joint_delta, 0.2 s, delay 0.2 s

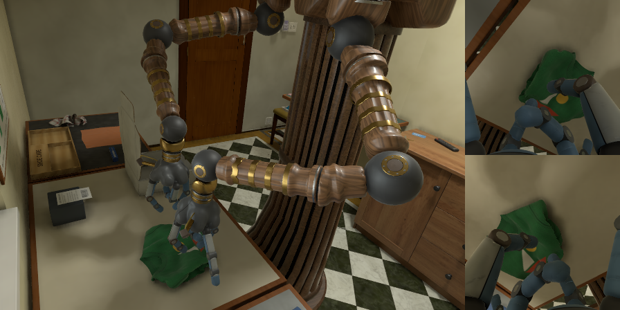R joints 7 82 -122 94 72 -55 -92, 575 112 894, 8 7 -99, -99 -14 -9, 32, tips 0 -25 177, 146 0 157, 0 27 179, 26 0 113. L joints 74 64 -115 114 53 -74 -123, 547 314 894, 10 -6 -99, 99 14 9, 32, tips 0 24 177, 146 0 157, 0 -27 179, 26 0 113. Torso joints 503. Base. Camera 759 968 1568, -38 -80 -47, -92 38 9

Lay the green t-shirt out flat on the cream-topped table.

R487485524396596484375499t500500500i499500501m500500500r500500499 L444508542413558492455501t500500500i500500500m500500500r500500499 B500500500
